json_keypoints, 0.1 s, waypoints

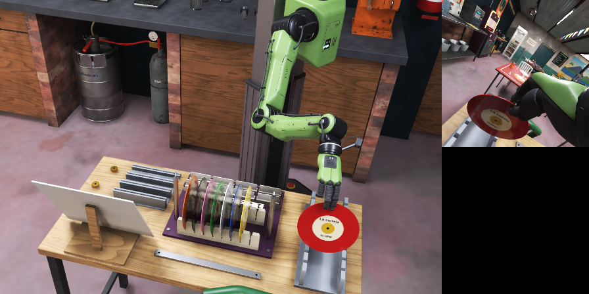R 590 -504 1033, 22 -22 -95, 60 -74 31, 0, tips 15 42 124, 23 54 125, 6 54 125, -10 40 60. Base. Camera 1116 -1383 1956, -60 53 -60, 64 77 4
{"arm": {"points": [563.8, -477.8, 1147.2, 584.0, -497.0, 1030.1, 596.0, -511.8, 1036.3], "thumb": [15.2, 41.8, 124.1], "index": [23.3, 54.0, 125.4], "middle": [5.7, 53.6, 125.0], "ring": [-9.9, 40.4, 59.9]}, "base": [0.0, 0.0, 0.000]}

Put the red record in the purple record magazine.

{"arm": {"points": [517.3, -499.8, 1143.4, 571.9, -529.3, 1040.2, 583.8, -540.6, 1051.6], "thumb": [17.4, 58.4, 117.7], "index": [21.7, 46.1, 122.4], "middle": [6.0, 45.9, 121.5], "ring": [-9.9, 41.4, 56.8]}, "base": [0.0, -0.1, 0.000]}
